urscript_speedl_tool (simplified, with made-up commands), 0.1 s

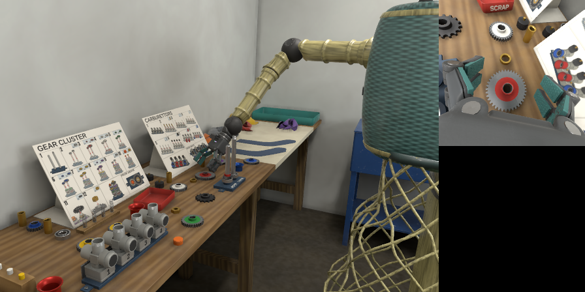R -61 541 1542, -58 72 -38, -55 0 83, 104. Base. Camera 601, 1 28 96, 100 -2 0

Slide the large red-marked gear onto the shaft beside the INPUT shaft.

speedl(in_tool([-0.038, 0.001, 0.044, 0.02, 0.03, 0.02]), a=5)
rq_move(17)
set_base([0.000, 0.000, 0.00])
